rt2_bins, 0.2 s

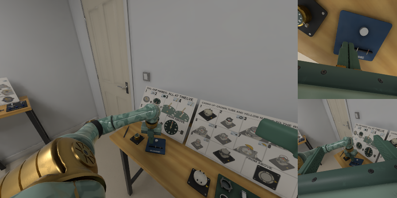R 334 30 1331, 31 95 -7, 95 -31 -2, 110. L 411 397 923, 0 0 -100, 65 -76 0, 1. Base. Camera 124 71 1408, 57 70 -43, 77 -64 0

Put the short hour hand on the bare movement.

0 128 128 128 128 128 128 0 128 128 129 128 128 128 255 128 128 128
